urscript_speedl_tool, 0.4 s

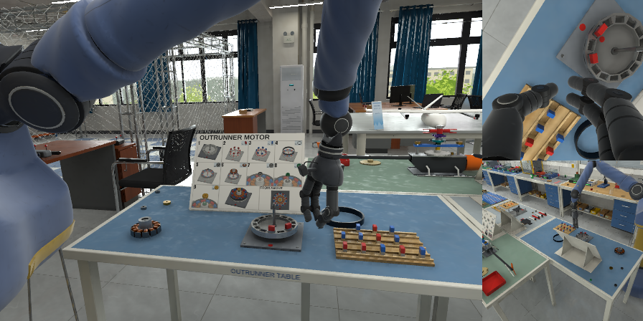R 193 359 819, -14 99 9, -33 -13 93, 14, tips 0 -19 177, 15 18 178, -15 17 178. Base. Camera 441, -1 23 97, 100 4 0

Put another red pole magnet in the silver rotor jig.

speedl(in_tool([-0.106, -0.141, 0.001, 0.07, 0.09, -0.74]), a=5)
rq_move(232)
set_thumb([0.000, 0.000, 0.000])
set_index([0.000, 0.000, 0.000])
set_middle([0.000, 0.000, 0.000])
set_base([0.000, 0.000, 0.000])
